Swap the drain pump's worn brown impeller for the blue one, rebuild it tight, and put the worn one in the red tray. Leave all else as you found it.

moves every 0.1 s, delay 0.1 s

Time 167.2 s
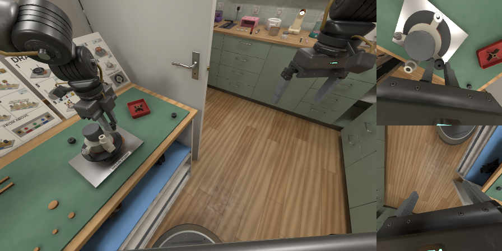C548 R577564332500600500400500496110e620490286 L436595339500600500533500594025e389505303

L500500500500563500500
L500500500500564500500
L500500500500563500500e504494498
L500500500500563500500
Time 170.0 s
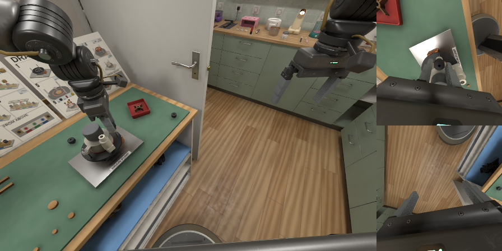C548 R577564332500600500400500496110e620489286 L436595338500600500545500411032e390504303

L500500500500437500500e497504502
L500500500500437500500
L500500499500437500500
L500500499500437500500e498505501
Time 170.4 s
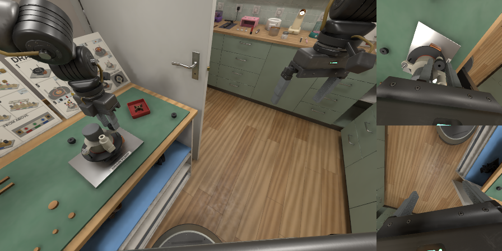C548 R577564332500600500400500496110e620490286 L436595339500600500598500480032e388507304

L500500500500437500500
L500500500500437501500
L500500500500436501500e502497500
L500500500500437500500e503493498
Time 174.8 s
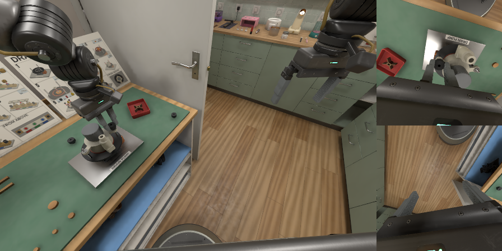C548 R577564332500600500400500496110e620489286 L436595338500600500437500422023e391501302

L500499499500516500500
hold
hold
L500499500500498500510
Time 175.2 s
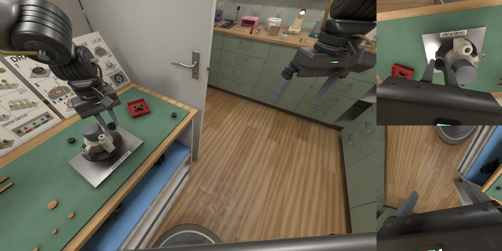C548 R577564332500600500400500496110e620489286 L436595338500600500421500439023e392501301

L500499500500492500508
L500500499500472500500
L500500500500450500500e497503501
L500500500500439500500
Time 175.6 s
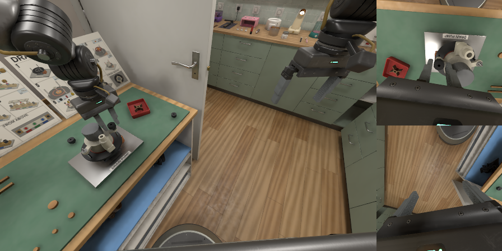C548 R577564332500600500400500496110e620490286 L436594338500600500439500421031e391501302

L500500500500437500500
L500500500500437500500e497505502
L500500500500437500500
L500500499500437500500
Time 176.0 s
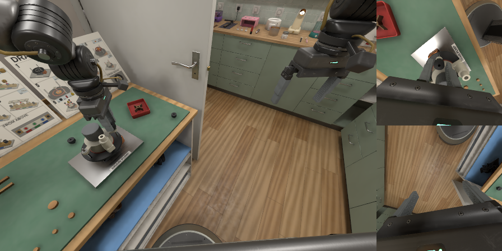C548 R577564332500600500400500496110e620490286 L436595339500600500524500403031e390503302

L500500499500437500500e497504501
L500500500500436500500
L500500500500437500500
L500500500500437500500
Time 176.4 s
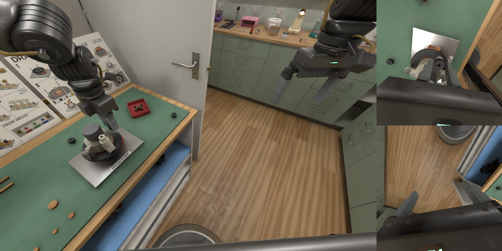C548 R577564332500600500400500496110e620490286 L436595338500600500591500458031e389505303

L500500500500437500500e499503501
L500500500500436500500
L500499500500437500500
L500499500500437500500
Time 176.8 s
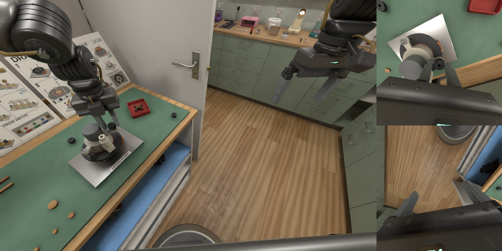C548 R577564332500600500400500496110e620490286 L436595338500600500589500545031e388507304

L500500500500437500500e502497500
L500500500500436500500e504492498
L500499500500437500500
L500500499499437500500e499503501
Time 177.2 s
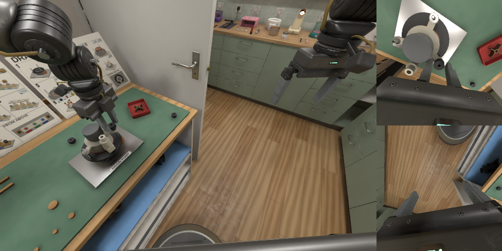C548 R577564332500600500400500496110e620490286 L436595338500600500520500598031e388507304

L500500500499437500500
L500500500500437500500e501499500
L500500500500437500500e502494498
L500500499500437500500
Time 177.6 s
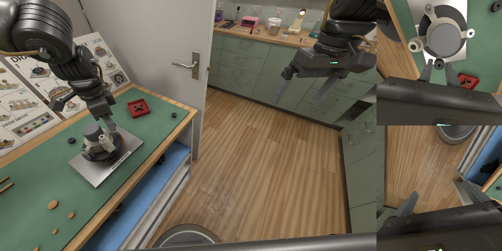C548 R577564332500600500400500496110e620490286 L436595338500600500436500577031e388508304

L500500499500441500500e499502500
L500500500500462500500
L500500501500485500500
hold
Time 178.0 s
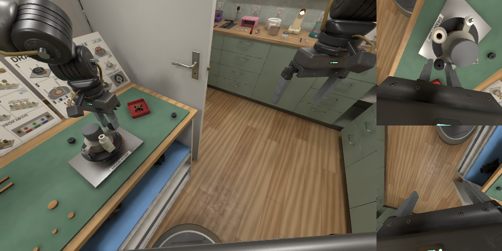C548 R577564332500600500400500496110e620490286 L436594338500600500402500520031e388508304

L500500499500500500500
hold
hold
L500500500500502500488
L500500500500508500500
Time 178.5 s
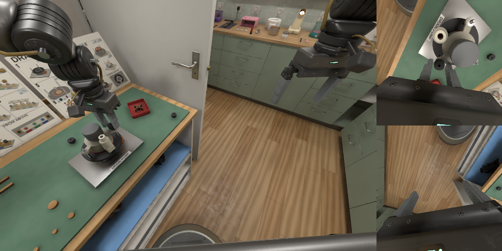C548 R577564332500600500400500496110e620490286 L436594338500600500402500520031e388508304

L500500500500528500500
L500500500500549500500e502495498
L500500500500561500500
L500500500500563500500
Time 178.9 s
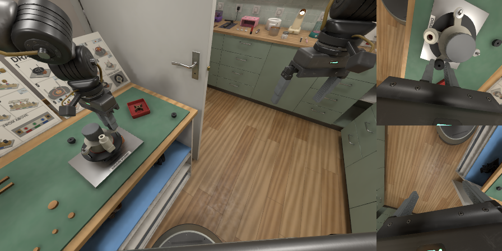C548 R577564332500600500400500496110e620490286 L436595338500600500416500554024e388507304

L500500500500563500495e503494498
L501500500500564500500
L501500500500564500500
L501500500500564500500e503494498
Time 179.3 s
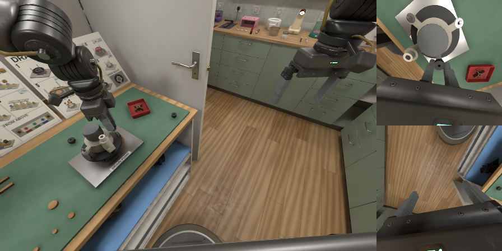C548 R577564332500600500400500496110e620490286 L436595339500600500489500599024e389505303

L500500500500563500500
L500500499500563500500
L500500499500563500500e503494497
L500500499500563500500
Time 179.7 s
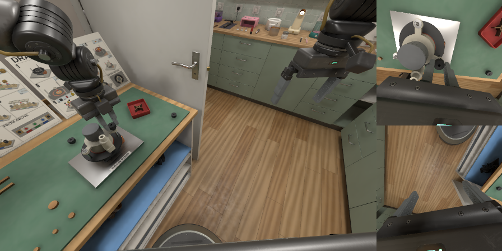C548 R577564332500600500400500496110e620490286 L436595339500600500571500570024e390503302

L500500499500563500500e498503501
L500500500500564500500
L500500500500564500500
L500500500500563500500
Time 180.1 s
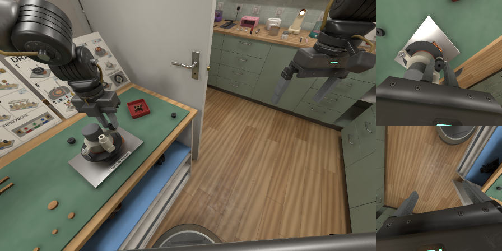C548 R577564332500600500400500496110e620490286 L436595338500600500599500488024e390503302

L500500500500562500500
L500500499500563500500e498502500
L500500499500564500500
L500500499500564500500
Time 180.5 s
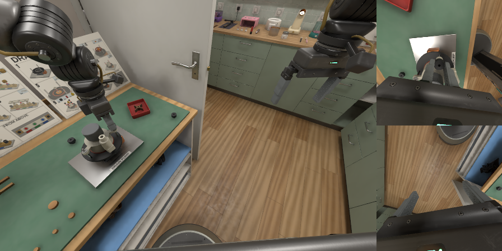C548 R577564332500600500400500496110e620490286 L436595338500600500553500415024e390503302

L500500499500563500500
L500500499500564500500e499501500
L500500499500563500500
L500500499500559500500
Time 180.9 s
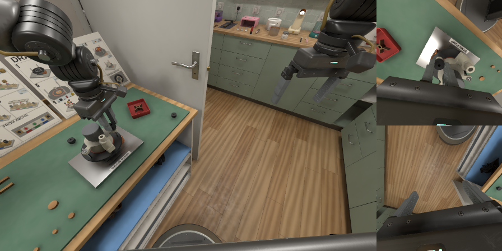C548 R577564332500600500400500496110e620490286 L436595338500600500466500406024e390502302

L500500499500538500500
hold
L500500499500503500500
hold
